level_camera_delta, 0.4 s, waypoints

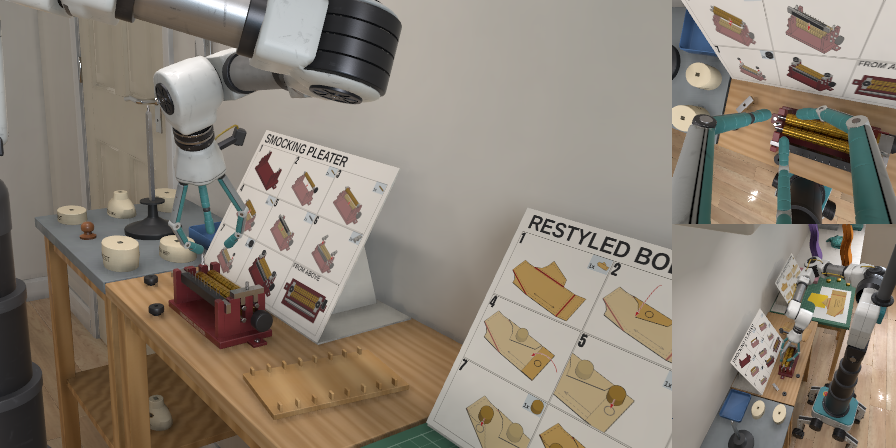R -198 377 1190, 4 90 43, 27 41 -87, 41, tips 0 -27 199, 23 13 200, -23 13 199. Camera 500, 1 28 96, 100 -3 0

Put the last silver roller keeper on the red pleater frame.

R433548608455531512500t500500500i500500500m500500500
